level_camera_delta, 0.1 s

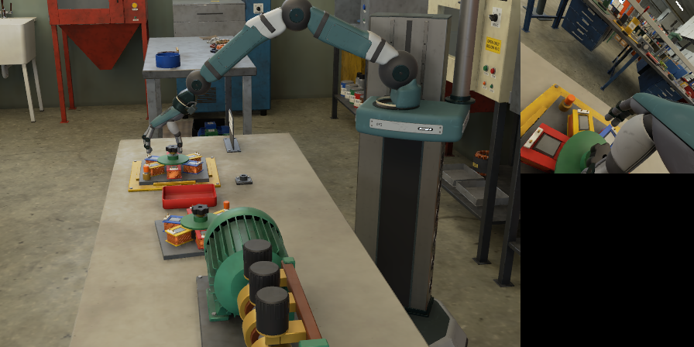R -302 592 1908, 0 100 0, -100 0 6, 80, tips 15 -1 124, 21 94 125, 4 94 125. Base. Camera 681, 0 33 94, 100 1 0

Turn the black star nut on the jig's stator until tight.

R494500503500500500501t500500500i500500500m500500500 B500500500
